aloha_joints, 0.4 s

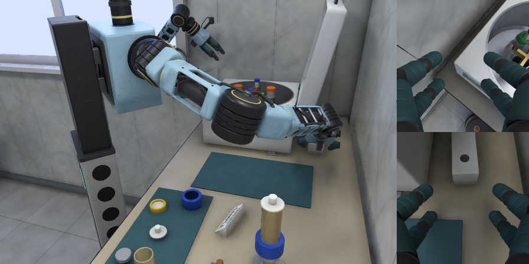R joints 37 76 -54 90 119 -38 31, 541 -350 98, 52 53 -68, 71 -70 0, 65, tips 19 -41 131, 19 41 131, -19 41 131, -19 -41 131. L joints 37 44 -21 137 44 -104 131, 482 197 290, 66 -9 -74, -14 -99 0, 45, tips 19 31 131, 19 -31 132, -19 -31 131, -19 31 131. Torso joints 693. Base. Camera -183 -983 602, 38 81 -45, 89 -45 -5
[0.649, 0.759, -0.367, 2.382, 0.765, -1.809, 2.281, 0.41, 0.019, 0.031, 0.131, 0.019, -0.031, 0.132, -0.019, -0.031, 0.131, -0.019, 0.031, 0.131, 0.638, 1.329, -0.949, 1.572, 2.084, -0.671, 0.546, 0.58, 0.019, -0.041, 0.131, 0.019, 0.041, 0.131, -0.019, 0.041, 0.131, -0.019, -0.041, 0.131, 0.693, 0.000, 0.000, 0.000]

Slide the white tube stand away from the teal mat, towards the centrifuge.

[0.650, 0.758, -0.368, 2.380, 0.764, -1.810, 2.280, 0.40, 0.019, 0.031, 0.131, 0.019, -0.031, 0.132, -0.019, -0.031, 0.131, -0.019, 0.031, 0.132, 0.661, 1.644, -0.928, 1.828, 2.019, -0.684, 0.863, 0.58, 0.019, -0.040, 0.131, 0.019, 0.042, 0.131, -0.019, 0.041, 0.131, -0.019, -0.041, 0.131, 0.693, 0.000, 0.000, 0.000]
